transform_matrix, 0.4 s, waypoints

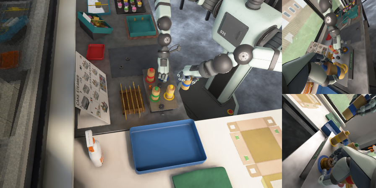R 466 -62 88, 0 0 -100, 54 84 0, 24, tips 13 14 91, 13 64 92, 5 36 62, -8 34 56. L 471 93 231, 1 0 -100, -47 88 -1, 29, tips 13 -18 104, 21 -59 105, 4 -59 105, -8 -36 47. Base. Camera 968 436 929, -33 -46 -82, -84 54 4
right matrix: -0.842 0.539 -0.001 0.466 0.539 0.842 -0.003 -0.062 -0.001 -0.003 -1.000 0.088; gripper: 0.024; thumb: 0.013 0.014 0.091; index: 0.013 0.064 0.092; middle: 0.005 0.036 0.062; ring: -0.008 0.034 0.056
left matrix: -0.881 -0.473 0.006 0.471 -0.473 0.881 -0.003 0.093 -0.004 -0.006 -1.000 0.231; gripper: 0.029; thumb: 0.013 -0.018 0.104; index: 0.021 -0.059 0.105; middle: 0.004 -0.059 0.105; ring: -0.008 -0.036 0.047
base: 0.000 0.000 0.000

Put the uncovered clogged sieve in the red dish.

right matrix: -0.842 0.539 -0.004 0.466 0.539 0.842 -0.005 -0.061 0.001 -0.006 -1.000 0.089; gripper: 0.019; thumb: 0.014 0.018 0.090; index: 0.014 0.059 0.092; middle: 0.006 0.036 0.063
left matrix: -0.881 -0.473 0.006 0.471 -0.473 0.881 -0.002 0.093 -0.004 -0.005 -1.000 0.231; gripper: 0.014; thumb: 0.014 -0.037 0.099; index: 0.019 -0.049 0.102; middle: 0.005 -0.050 0.102; ring: -0.008 -0.035 0.047
